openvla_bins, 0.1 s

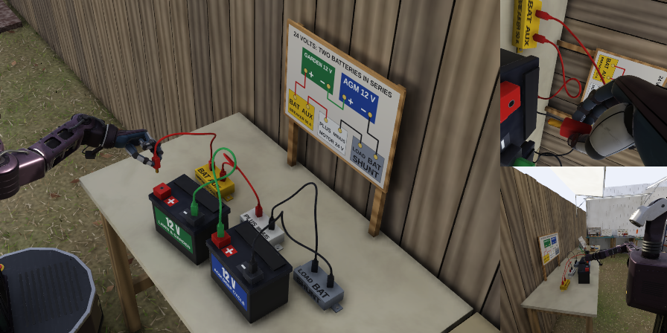R -252 -16 1638, 70 71 -6, 59 -53 61, 12, tips 12 28 104, 20 52 105, 5 52 105, -9 35 47, -18 35 43. Base. Camera 2115, 0 -76 -65

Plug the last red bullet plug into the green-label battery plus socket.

128 129 129 128 128 128 1 128 128 128 128 128 128 128 128 128 128 128 128 128 128 128 128 128 128
